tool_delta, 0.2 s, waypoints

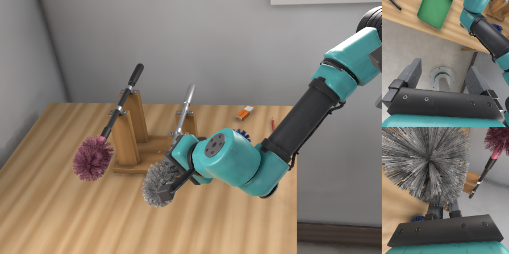R -103 651 779, -62 51 60, -57 -82 10, 14. L 259 431 559, -44 90 9, 6 -7 100, 94. Camera 1575, -6 59 81, 100 10 0

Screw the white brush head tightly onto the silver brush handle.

R500496501473500515486 L500500500
